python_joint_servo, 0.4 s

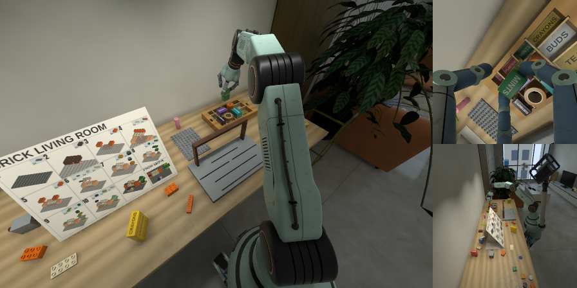R joints 32 38 55 18 63 135, 618 -321 1111, 37 2 -93, -92 -12 -37, 42, tips 0 -28 146, 27 15 146, -26 14 146. Torso joints 281. Base. Head -36 49. Camera 35 164 1529, 53 -39 -75, -59 -80 0
arm.servo_j([0.564, 0.671, 0.959, 0.320, 1.096, 2.363])
arm.gripper.move(0.042)
arm.move_thumb(0.000, -0.028, 0.146)
arm.move_index(0.027, 0.015, 0.146)
arm.move_middle(-0.026, 0.014, 0.146)
torso.move(0.281)
base.move(0.000, 0.000, 0.000)
head.move(-0.636, 0.850)

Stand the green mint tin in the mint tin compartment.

arm.servo_j([0.561, 0.750, 0.845, 0.271, 1.093, 2.515])
arm.gripper.move(0.028)
arm.move_index(0.023, 0.014, 0.145)
arm.move_middle(-0.022, 0.013, 0.145)
head.move(-0.635, 0.850)
